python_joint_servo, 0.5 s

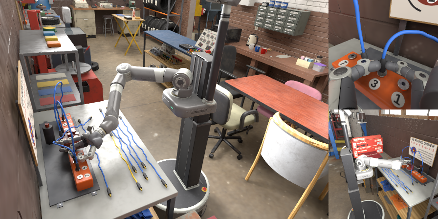R joints 40 89 63 106 -12 -38 36, 775 237 96, 80 55 -24, 57 -82 1, 7, tips 0 -17 157, 30 126 156, 0 14 160, -30 125 156. Torso joints 844. Base. Camera 765 1181 904, -39 -77 -50, -91 41 7
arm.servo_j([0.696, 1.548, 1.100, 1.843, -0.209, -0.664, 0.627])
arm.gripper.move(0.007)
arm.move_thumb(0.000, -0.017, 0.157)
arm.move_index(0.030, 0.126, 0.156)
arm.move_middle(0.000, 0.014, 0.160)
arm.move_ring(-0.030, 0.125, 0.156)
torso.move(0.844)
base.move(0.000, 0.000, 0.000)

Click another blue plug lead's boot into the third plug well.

arm.servo_j([0.693, 1.583, 1.087, 1.820, -0.239, -0.655, 0.630])
arm.gripper.move(0.000)
arm.move_thumb(0.000, -0.003, 0.149)
arm.move_index(0.030, 0.128, 0.154)
arm.move_middle(0.000, -0.010, 0.144)
arm.move_ring(-0.030, 0.127, 0.155)
